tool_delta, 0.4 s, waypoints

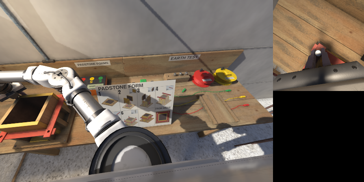R -680 492 326, -26 94 21, 63 0 78, 19. Base. Camera 646, 0 80 60, 100 0 0

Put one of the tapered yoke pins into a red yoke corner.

R497500508500500500481
